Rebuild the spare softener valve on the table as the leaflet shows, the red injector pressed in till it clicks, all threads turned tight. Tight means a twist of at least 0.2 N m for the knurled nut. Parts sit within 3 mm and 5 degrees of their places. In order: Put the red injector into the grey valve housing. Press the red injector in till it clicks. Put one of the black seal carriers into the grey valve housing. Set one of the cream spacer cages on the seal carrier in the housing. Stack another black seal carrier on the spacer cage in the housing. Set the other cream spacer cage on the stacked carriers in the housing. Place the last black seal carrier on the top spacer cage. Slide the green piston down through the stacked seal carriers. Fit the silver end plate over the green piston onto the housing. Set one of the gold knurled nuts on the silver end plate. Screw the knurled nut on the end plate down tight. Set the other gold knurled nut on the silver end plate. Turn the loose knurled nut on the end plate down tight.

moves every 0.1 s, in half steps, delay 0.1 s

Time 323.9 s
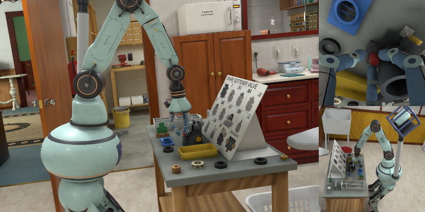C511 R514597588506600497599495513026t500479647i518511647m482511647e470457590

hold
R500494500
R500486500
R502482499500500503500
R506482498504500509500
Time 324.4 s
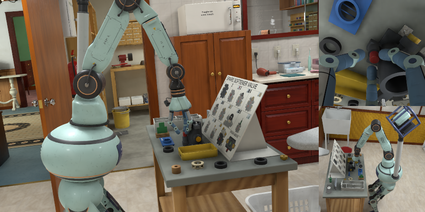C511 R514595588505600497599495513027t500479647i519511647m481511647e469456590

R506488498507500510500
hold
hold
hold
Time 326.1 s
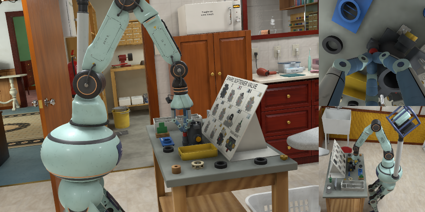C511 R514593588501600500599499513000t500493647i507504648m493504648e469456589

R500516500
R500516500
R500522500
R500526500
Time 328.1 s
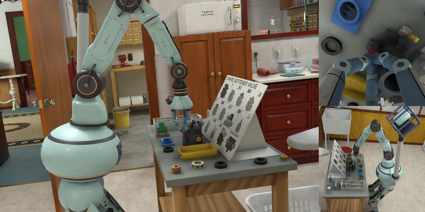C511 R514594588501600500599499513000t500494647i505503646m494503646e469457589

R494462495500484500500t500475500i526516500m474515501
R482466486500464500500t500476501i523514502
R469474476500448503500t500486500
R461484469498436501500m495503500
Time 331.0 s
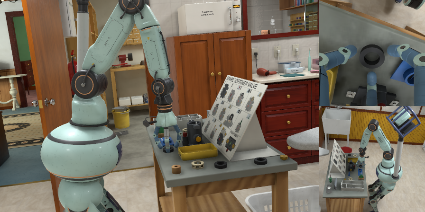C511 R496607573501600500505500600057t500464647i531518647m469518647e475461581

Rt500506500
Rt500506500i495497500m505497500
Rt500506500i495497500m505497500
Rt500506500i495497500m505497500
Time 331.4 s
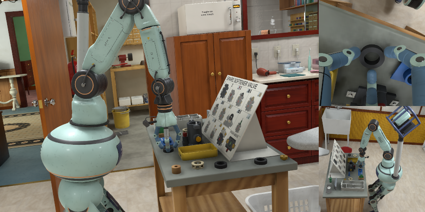C511 R496607573500600500505500600044t500471647i526515647m474515647e475461581

Rt500501500i499499500m501500500
Rt500506498i492495497m508496497
Rt500506497
R500494500t500508498i491495497m509495497
R501484502t500506498m506496498
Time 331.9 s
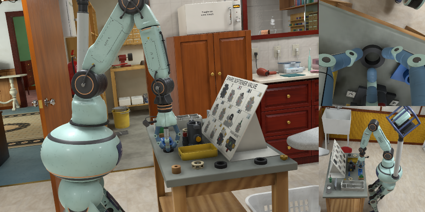C511 R496607573501600500505500600035t500475646i523513646m478513646e475460581

R505462504498504501500t500504499i494497498m505497498
R512440506500508500500t500505498i493496497m506496497
R524424512500514500500t500506498i492495497m508496497
R537414519501518502500t500507497i491495496m509495496
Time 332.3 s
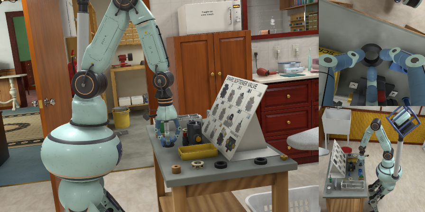C511 R497599574500600500508500600029t500478646i520512646m480511646e467455583

R552418526501518502500i490494496m510494496
R565426533500520500500t500508496i489494494m511494495
R575446539500520500500t500509496i488493494m512493494
R580464542500518500500t500510495i487492493m513492493
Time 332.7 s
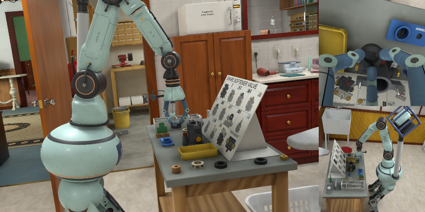C511 R508581580500600500522500598029t500478646i520511646m480511646e456450587

R575488539501516502500t500511495i486492493m514492493
R559508531502512499500t500512495i485491492m515491492
R537514519502506499500t500513494i484491491m516491491
R518512511502504499500t500514494i483490491m517490491
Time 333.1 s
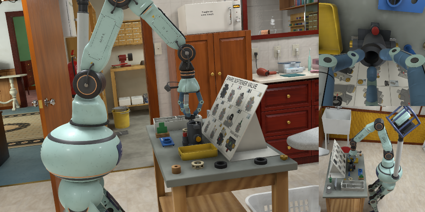C511 R523577588499600500533501594029t500478646i520511646m480511646e463453589

R508506504i482489490m518490490
Rt500515493i481489489m519489489
Rt500516492i480488488m520488488
Rt500517492i479488488m521488488
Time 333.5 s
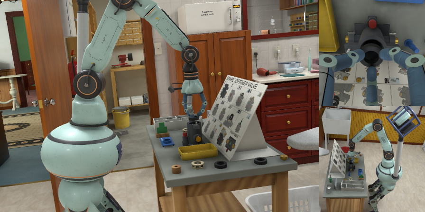C511 R526578589500600500535500594029t500478646i520511646m481511646e465454590

hold
hold
R498512501
R498522504
R500522503
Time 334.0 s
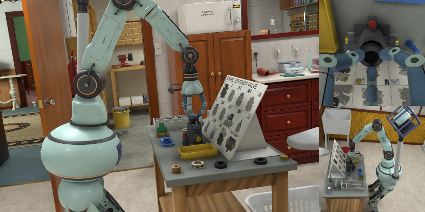C511 R526580590500600500535500594029t500478646i520511646m481511646e466455590

R500516500
R500514500
R500512500
R500508500
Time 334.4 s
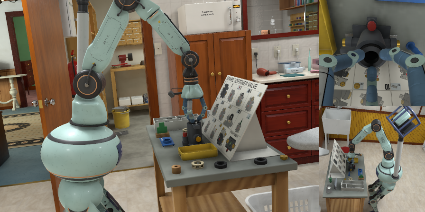C511 R526584590500600500535500594029t500478646i520511646m480511646e468456590

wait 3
Rt500510495i486492492m514492492
Rt500497499i499500498m500500498
Rt500488501i509505501m490506501
Rt500486501i511507501m489507501
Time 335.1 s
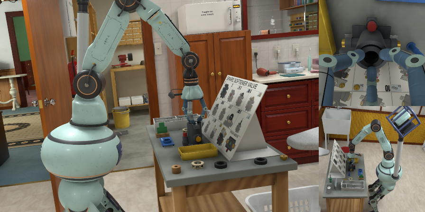C511 R526585590500600500535500594029t500478645i520511645m480511645e469456590

Ri511506502m489506502
Rt500496501i505503501m495503501
Ri502501500
hold
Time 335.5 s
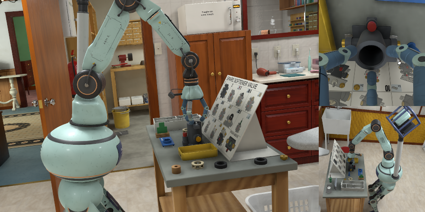C511 R526584590500600500535500594055t500465647i530517647m469518647e469456590

hold
R500498500
R500488500
R498476501
R492466506500498500500
R483462518498496501500
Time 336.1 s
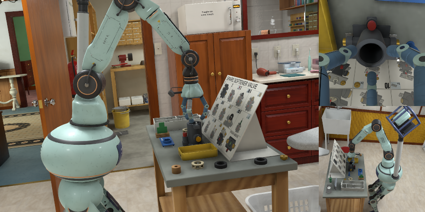C511 R526582590500600500535500594055t500465647i530518647m469518647e467455590

R468470547498494501500
R454482575500490500500
R457498593500488500500
R470514600500490500500
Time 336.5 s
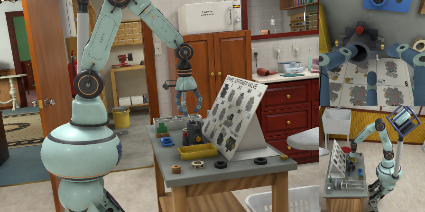C511 R519576599500600499530500595055t500465647i530518647m469518647e459451593

R488530604501488502500
R503538603503488500500
R516550598503488500500
R526558583503490500500
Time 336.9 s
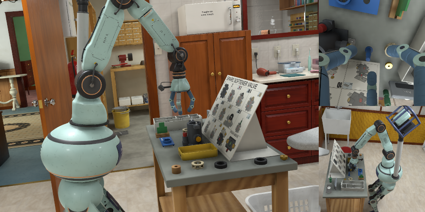C511 R515581622500600499522501598055t500465647i530518647m469518647e462453601

R526558561500492500500
R519552536500494500500
R510540517502496499500
R504526505
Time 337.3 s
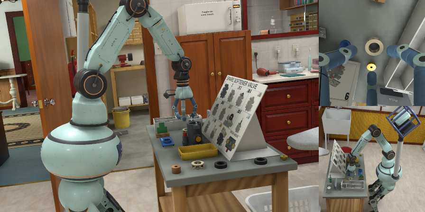C511 R520593636500600499516501599055t500465647i530518647m469518647e473462610

R503512500
hold
hold
hold
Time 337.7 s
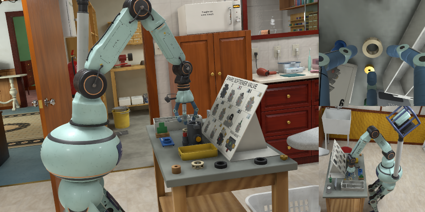C511 R520596636500600499515500599055t500465647i530518647m469518647e475464611

R501516502t500504499i497498499m504498499
R501530502503500500500t500508498i492496498m508495498
R501534502t500503499i497498499m503498499
R501532502t500499501i501500501m499500501
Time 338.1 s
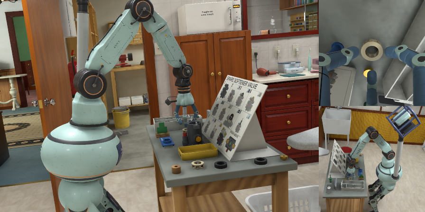C511 R521600637500600501515499599045t500470646i526515645m474515646e477466612

R501526502t500497501m497502501
R498520501
R500512500t500499500
hold
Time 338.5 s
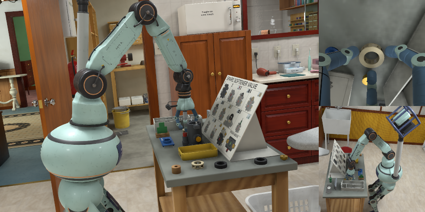C511 R520606637500600501515499599049t500468647i528516647m472516647e481469614

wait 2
Rt500505500i495498500m504498500
hold
Rt500505500i495498500m504498500
Rt500505500i496497500m504497500
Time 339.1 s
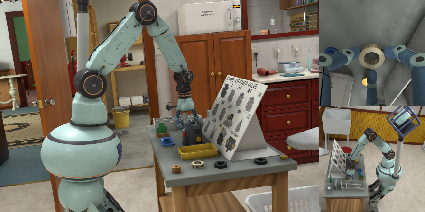C511 R521606637500600501515499599044t500471647i525515647m474515647e481470614

Rt500506500i496497500m504497500
Rt500504498i495497498m504497498
Rt500507497i490494496m509495496
Rt500505498i492495497m507496497
R500498500i494496497
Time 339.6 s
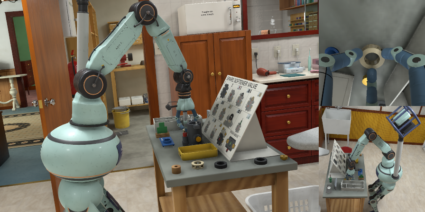C511 R521605637500600501515499599033t500476646i521512646m478512645e481470614

R500492500t500503499i495497498m505497499
R494476495t500503499i495497498m506497498
R483458488t500505498i494497498m507496498
R469442473500504500500t500506498i493496497m507496497
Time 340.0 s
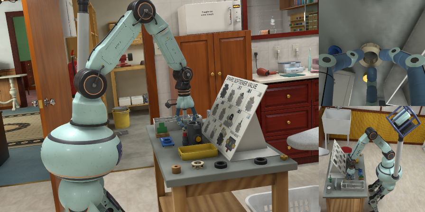C511 R520602636500600501515499599029t500477646i519511645m480512645e479468613

R457430457500506500500t500507497i492495496m508495496
R453424445498506501500i491494496m509495496
R455422434498508501500t500508497i489494495m510494495
R464428427498508501500t500509496i488493494m511493494
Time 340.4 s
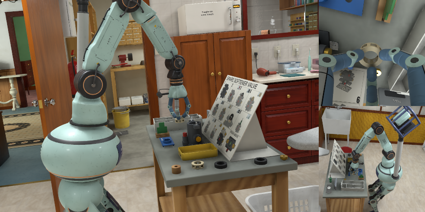C511 R511586626501600501519499598029t500477646i519511645m480511645e466456604

R476432418498508501500t500510496i487493494m512493494
R497442410498508501500t500511495i486492493m514492493
R520458404498508501500
R545480411498508501500t500513495i484491492m516491492
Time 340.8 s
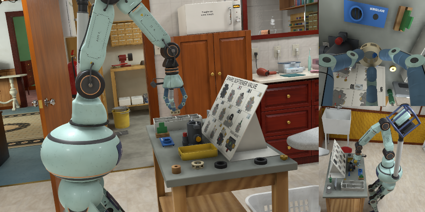C511 R508573607501600501525499597029t500477646i519511645m480511645e450448594

R568502418498508501500t500514494i483490491m517491491
R573518434498508501500i482490490m518490490
R562528456t500515493i481489489m519489490
R542528476499504498500t500516492i480489488m520489489
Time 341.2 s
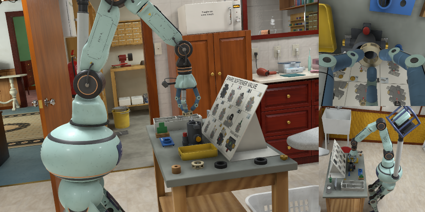C511 R521573592500600501530500595029t500477646i519511645m480511645e457450590

R522520489
R509512496
hold
hold
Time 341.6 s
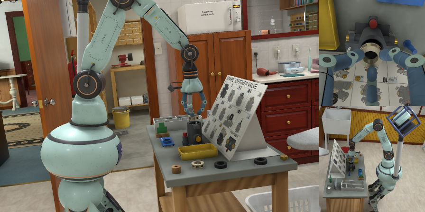C511 R526577589500600500532500595029t500478646i519511645m480511645e464454590

hold
R501512504
R502524506
R502524503
R501520502
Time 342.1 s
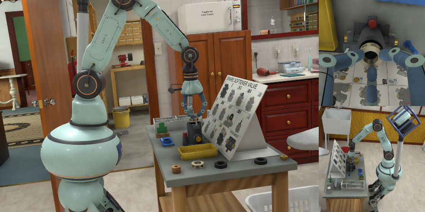C511 R526580590500600500532500595029t500478646i519511645m480511645e466455590

R500516500
R500516500
hold
R500504500
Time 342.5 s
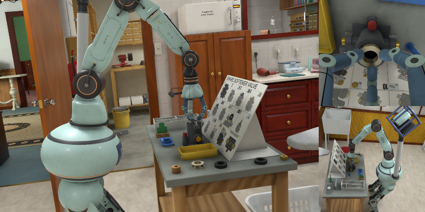C511 R526584590500600500532500595029t500477646i519511645m481512645e469456590

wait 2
Ri480488488
Rt500510495i487492493m512492493
Rt500497499i501500499m499500499
Rt500488501i512506501m489506501
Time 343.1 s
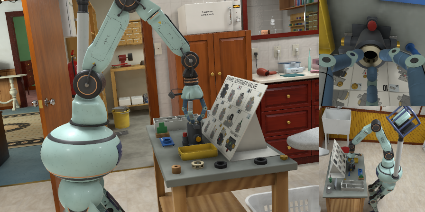C511 R526584590500600500532500595029t500477646i519511645m481511645e469456590

Rt500486502i514508502m487508502
Ri512507502m488507502
Rt500496501m494503501
Ri501501500m498501500
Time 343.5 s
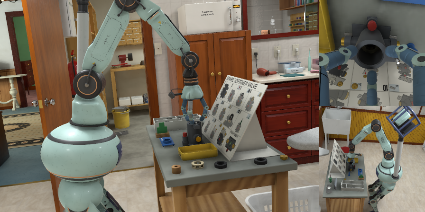C511 R526584590500600500532500595055t500464647i530517647m470518647e469456590

Rt500501500
hold
R500498500
R500488500
R502478499
R498470491
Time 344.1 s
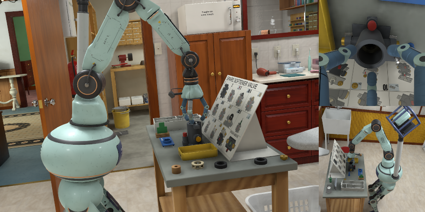C511 R526583590500600500532500595057t500464647i532518647m468518647e468456590

R493468478
R488474451500502500500
R486488425
R490500407500502500500
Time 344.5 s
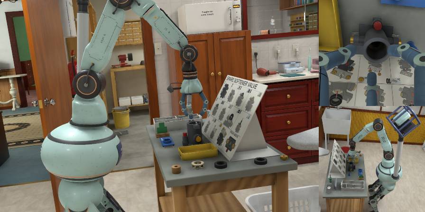C511 R525577585500600500532500595057t500464647i532518647m468518647e463453588

R495512401
R502518400498504501500
R510522400
R515526401497502500500
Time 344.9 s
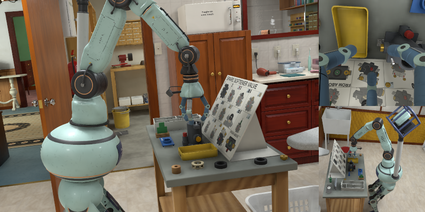C511 R524579563500600501534499594057t500464647i532518647m468518647e465455581

R521530402497504500500
R529532405
R536532408500502500500
R541534411499502498500
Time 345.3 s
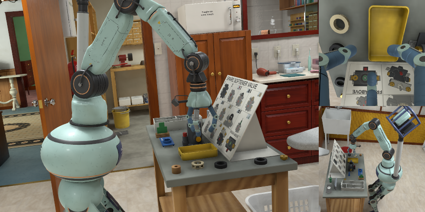C511 R529585542500600500536500593057t500464647i532518647m468518647e474462570

R544538416499504498500
R541538434
R532534453
R519524476
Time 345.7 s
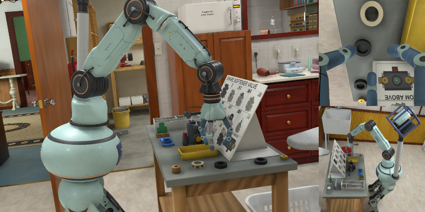C511 R538593524500600501538499593057t500464647i532518647m468518647e483473559

R509514488
R503506498
hold
hold
